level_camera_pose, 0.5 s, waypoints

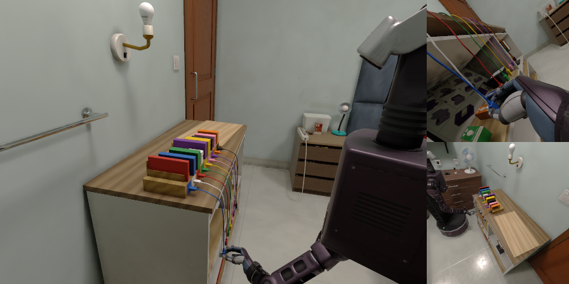R 64 698 658, -95 12 28, 28 -1 96, 8, tips 13 28 104, 20 49 105, 6 49 105, -8 34 51, -17 33 45. Base. Camera 1214, 1 34 94, 100 -3 0
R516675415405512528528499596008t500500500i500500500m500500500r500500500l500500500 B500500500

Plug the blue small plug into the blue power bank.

R519672414404512525525498597000t501517494i499492497m499490495r500501497l500500499
